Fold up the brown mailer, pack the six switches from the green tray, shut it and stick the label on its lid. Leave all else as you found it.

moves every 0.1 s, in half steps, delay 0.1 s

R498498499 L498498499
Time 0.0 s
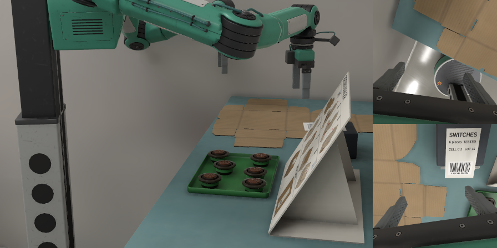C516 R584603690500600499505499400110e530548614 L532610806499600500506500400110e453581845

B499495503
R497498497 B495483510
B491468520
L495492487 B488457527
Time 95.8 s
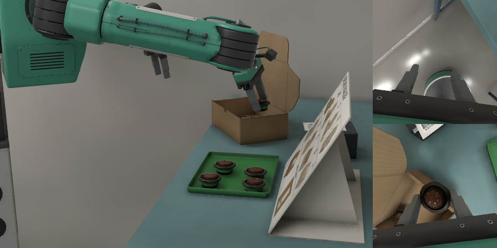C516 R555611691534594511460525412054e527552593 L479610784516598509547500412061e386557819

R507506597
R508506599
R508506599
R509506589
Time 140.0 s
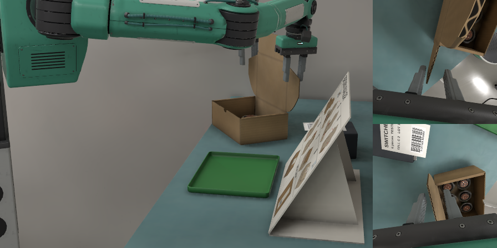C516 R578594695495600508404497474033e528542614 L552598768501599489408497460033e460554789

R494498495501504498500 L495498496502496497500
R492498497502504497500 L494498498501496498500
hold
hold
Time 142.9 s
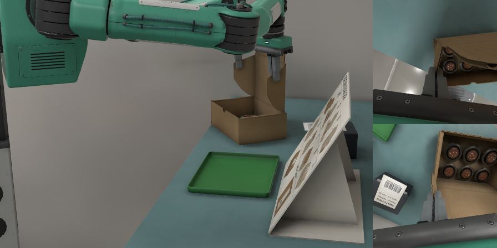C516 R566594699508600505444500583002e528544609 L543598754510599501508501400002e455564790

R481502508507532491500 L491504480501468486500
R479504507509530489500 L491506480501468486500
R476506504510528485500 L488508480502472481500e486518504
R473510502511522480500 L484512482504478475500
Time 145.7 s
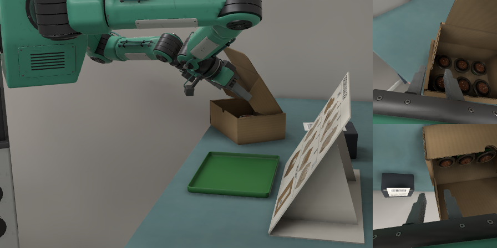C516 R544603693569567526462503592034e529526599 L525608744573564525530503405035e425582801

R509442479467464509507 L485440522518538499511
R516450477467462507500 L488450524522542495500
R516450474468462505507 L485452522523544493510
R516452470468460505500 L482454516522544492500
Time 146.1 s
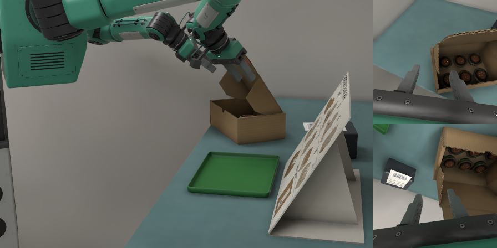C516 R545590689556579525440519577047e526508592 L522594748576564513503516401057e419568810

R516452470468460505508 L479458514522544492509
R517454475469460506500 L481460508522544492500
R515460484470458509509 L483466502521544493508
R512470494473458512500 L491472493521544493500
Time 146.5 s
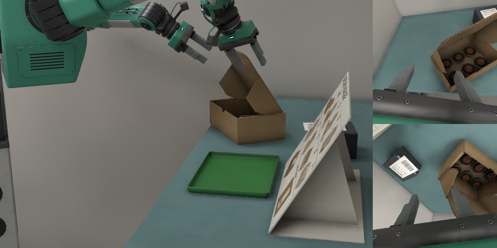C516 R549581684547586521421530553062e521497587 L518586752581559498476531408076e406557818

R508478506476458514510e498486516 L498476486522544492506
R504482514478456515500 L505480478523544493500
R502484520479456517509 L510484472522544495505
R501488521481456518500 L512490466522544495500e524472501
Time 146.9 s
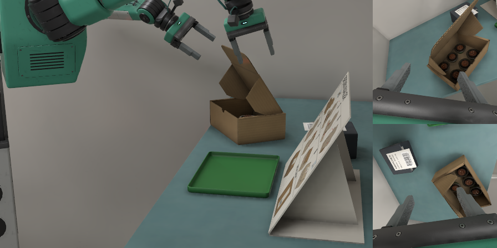C516 R551574685530594515405528514081e521493589 L517580749580556478447549431090e401550820

R502488520481456518510 L511494463522544495505
R503486515479458519500 L509496463522544495500
R504482511481458518500 L503500467522544495500
R501486506487472513500 L501498480514528496500
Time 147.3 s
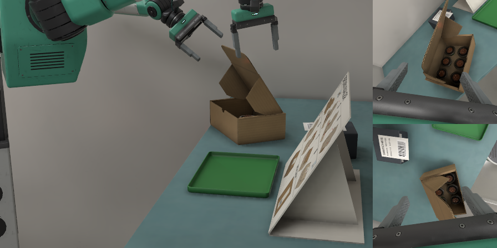C516 R552572689514599509403515483100e523496598 L520579743573558463432559457100e407544820

R498492499495490503500 L499496489505510497500
L497498495
hold
hold
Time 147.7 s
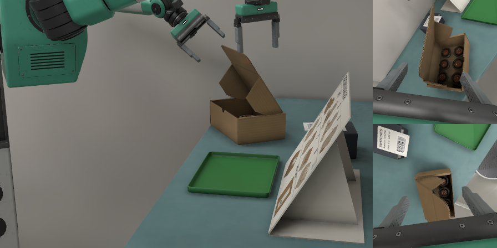C516 R552570690505600502406506466100e523497601 L520579740568559456428564474100e409543820

hold
R501500498
R501500496 L498498496
hold
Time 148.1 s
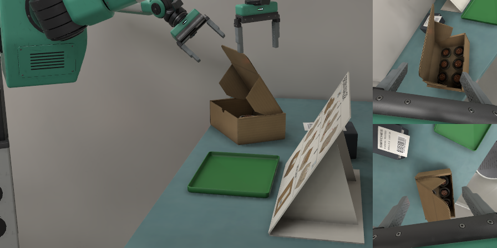C516 R552570690505600502406506466100e523497601 L521579740568559456428564474100e409543820

hold
hold
hold
L519486508497502510500
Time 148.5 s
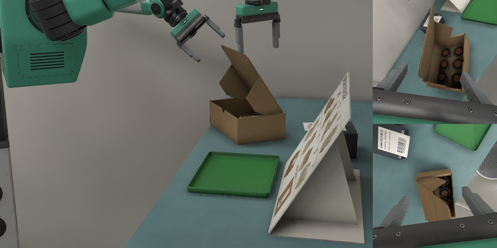C516 R553570690506600502406506466100e523497601 L520579740568559456428564474100e409543820

L538476513494504521495
L543490501495504516500
L538512484497502508492
L531526476
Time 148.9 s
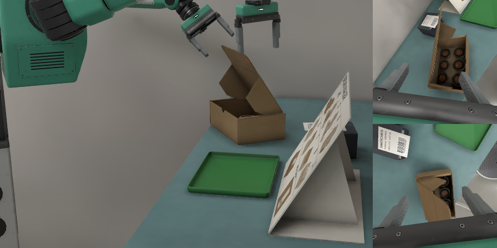C516 R553570690506600502406506466100e523497601 L528577741560564453421555474091e416541818

L524526476500500500474
R497498498 L512516484501500498500
L502504494502498497469
L495500496501498496500
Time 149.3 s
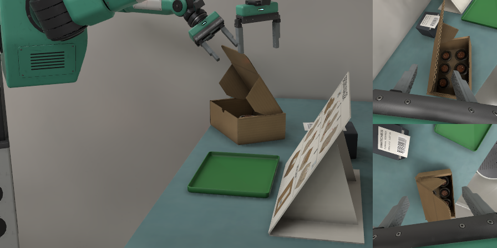C516 R553570690506600502406506466100e523497601 L533582737560564452420555474065e423544816

L495500496501500496469
L497500498
L497500498501500498483
hold
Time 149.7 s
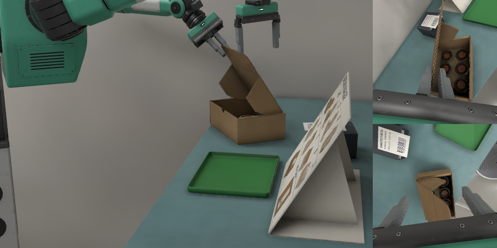C516 R553570690506600502406506466100e523497601 L533582737562563453422557474013e422544816

L495500496501500496500
L491506495508500481500
L484512495513500464500
L482518493515500456500
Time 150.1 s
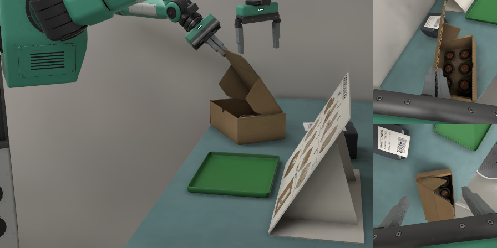C516 R553570690505600502406506466100e523497601 L532583737566560455426563475002e420545816

L483518492516500454500
L486518492515500456500
L489516494515500453500
L489516494515500453500
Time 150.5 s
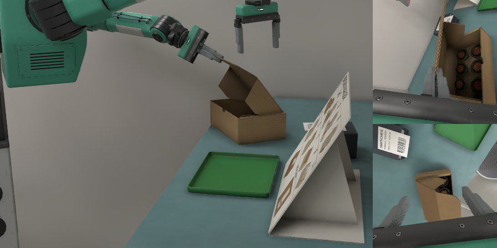C516 R553570690506600502406506466100e523497601 L528588735584537461454588485002e411558816

L489518494515500453500
L492518494516500451500
L494518495516500451500
L495518496514500450500
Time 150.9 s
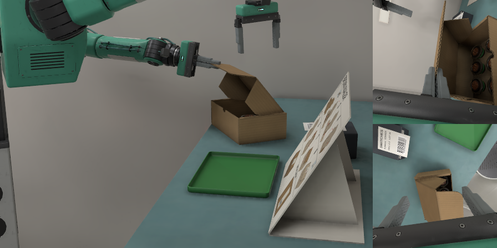C516 R553570690506600502406506466100e523497601 L526592735592511463486599496002e400581809

L497518498515498453500
L499520502515498453500
L500522503515498453500
L500524503513496454500
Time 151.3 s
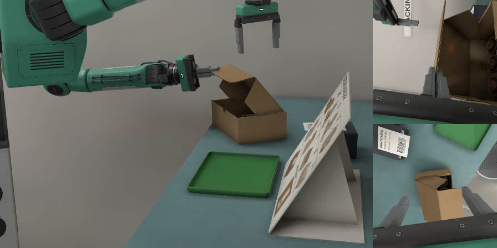C516 R553570690506600502406506466100e523497601 L526597734591484461521598508002e388610785

L502522501512496456500
L500512500507496472500
hold
hold
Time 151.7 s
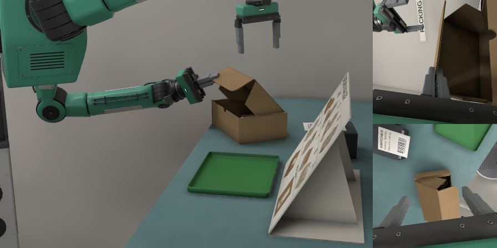C516 R553570690505600502406506466100e523497601 L526601735585466461543589515002e386625756

L497496500500500497500
hold
L498496499
hold
hold
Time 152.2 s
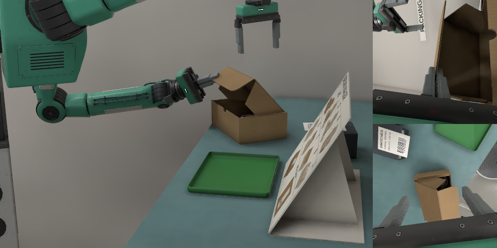C516 R553570690506600502406506466100e523497601 L526601735585465461543589515002e386625756

L497494498
L497492498
hold
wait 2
L497494498498500503516
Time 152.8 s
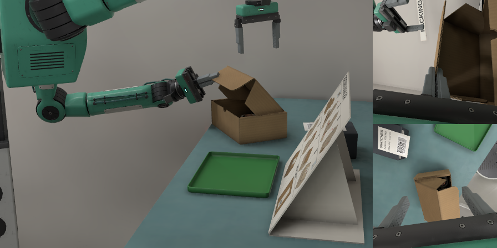C516 R553570690506600502406506466100e523497601 L526601735585466461543589515002e386625756

L496490499495500509534
L496492499494500513500
L492492507494500513500
L474492538497500508500
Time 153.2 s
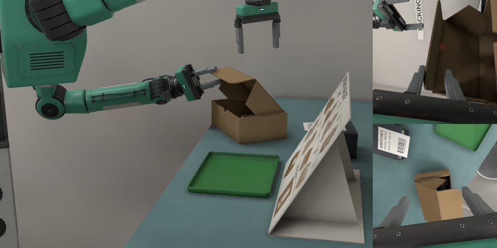C516 R553570690506600502406506466100e523497601 L525599735587469462538591513037e385623762

L463492573499500504500
L472496583496498512500
L495500577490496523504
L523504554487494533500
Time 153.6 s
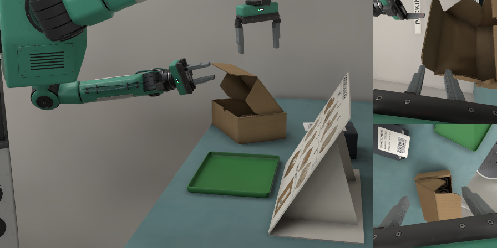C516 R553570690506600502406506466100e524497601 L520598748590476463529595510036e378617773

L541510532485492542506
L541514522482490545500
L535518520482490545503
L526518518484490546500e568370595
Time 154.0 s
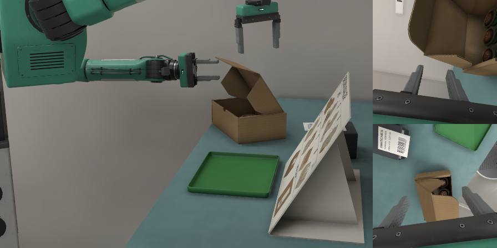C516 R553570690506600502406506466100e523497601 L527601757595499470501600499044e385598797

L518518519485490547500e567376574
L512518517485492547500e562388554
L508516512484492546505e560398540
L502514507484492546500e556404529
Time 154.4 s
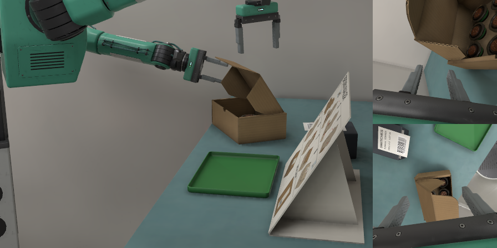C516 R553570690506600502406506466100e523497601 L533605762593529476467593485047e398573813

L496512505483492548503e552408521
L490508500483490548500e548418513
L485504496484490546503e543432506
L482498493484492546500e539442503
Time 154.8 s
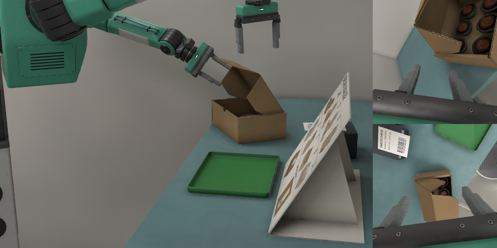C516 R553570690506600502406506466100e523497601 L532608764580556477440574470055e408553818

L479496491484492546500e537454499
L484500485485494547500
L493506477487500548500
L509516469493506548500
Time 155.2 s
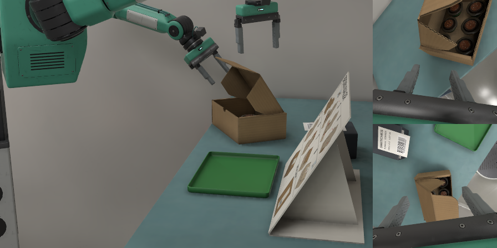C516 R552570690506600502406506466100e523497601 L529608763558577474421545458058e416543818

L523528465498510547503
L537538460501514547500
L541540458502516542500
L525524472502510527500
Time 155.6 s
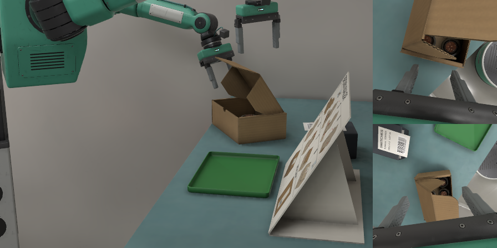C516 R553570690506600502406506466100e523497601 L532613758529590468409516462061e436543810

hold
hold
L494498501
hold
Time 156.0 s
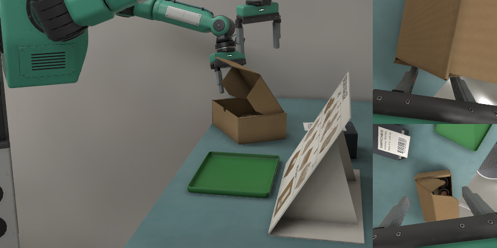C516 R553570690505600502406506466100e523497601 L537618753512594468405501468061e445545804

hold
hold
hold
L497496498
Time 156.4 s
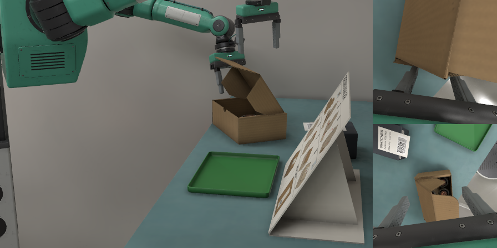C516 R553570690505600502406506466100e523497601 L537618753512594468405501467061e445545804

hold
hold
L502506501500502500500
L511522506500506503500
